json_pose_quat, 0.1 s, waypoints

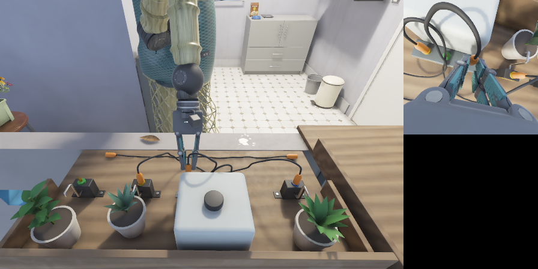R 718 -506 127, 38 -32 -87, -65 -76 0, 16. Camera 1051 -733 559, -59 49 -64, 64 77 0
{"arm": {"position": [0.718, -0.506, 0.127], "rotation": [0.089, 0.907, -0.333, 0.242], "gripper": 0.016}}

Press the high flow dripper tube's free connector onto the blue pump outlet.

{"arm": {"position": [0.719, -0.506, 0.127], "rotation": [0.091, 0.908, -0.331, 0.241], "gripper": 0.000}}
